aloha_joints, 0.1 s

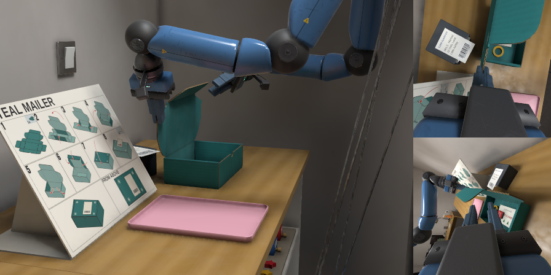R joints 14 -5 99 71 -79 -30, 494 -105 230, 43 84 -31, 44 -50 -74, 26. L joints 10 21 81 29 -104 -96, 559 197 185, 2 -48 -88, -100 3 -4, 2. Torso joints 834. Camera 84 1412 401, 27 -94 -20, -96 -28 0
[0.182, 0.369, 1.407, 0.507, -1.820, -1.678, 0.02, 0.241, -0.080, 1.720, 1.231, -1.372, -0.531, 0.27, 0.834]

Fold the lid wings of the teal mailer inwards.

[0.182, 0.369, 1.387, 0.516, -1.807, -1.683, 0.00, 0.225, 0.007, 1.750, 1.026, -1.502, -0.788, 0.27, 0.834]
